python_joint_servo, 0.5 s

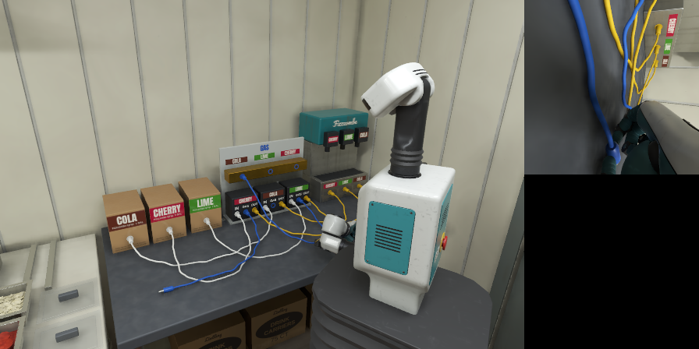R joints -12 16 110 -41 -106 34, 222 -448 2, -61 -40 -69, 55 -84 0, 6, tips 18 31 106, 18 61 108, 6 44 74, -10 40 66, -21 40 59. Torso joints 345. Base. Camera -149 748 753, 55 -76 -35, -81 -59 0
arm.servo_j([-0.206, 0.281, 1.915, -0.719, -1.854, 0.595])
arm.gripper.move(0.006)
arm.move_thumb(0.018, 0.031, 0.106)
arm.move_index(0.018, 0.061, 0.108)
arm.move_middle(0.006, 0.044, 0.074)
arm.move_ring(-0.010, 0.040, 0.066)
arm.move_little(-0.021, 0.040, 0.059)
torso.move(0.345)
base.move(0.000, 0.000, 0.000)

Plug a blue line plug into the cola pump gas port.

arm.servo_j([-0.179, 0.314, 2.065, -0.682, -1.865, 0.408])
arm.gripper.move(0.000)
arm.move_thumb(0.019, 0.039, 0.103)
arm.move_index(0.019, 0.053, 0.104)
arm.move_middle(0.006, 0.044, 0.068)
arm.move_ring(-0.010, 0.040, 0.060)
arm.move_little(-0.020, 0.041, 0.055)
